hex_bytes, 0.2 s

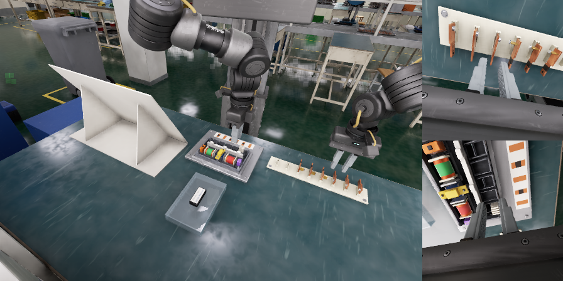R 101 425 555, 0 100 0, 49 0 87, 21. L 409 443 444, 0 100 0, -88 0 47, 20. Base. Camera 502, 2 62 78, 100 -3 0

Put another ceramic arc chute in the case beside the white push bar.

A5D7F57ED8047FD819C71800800800800800800D15800800800
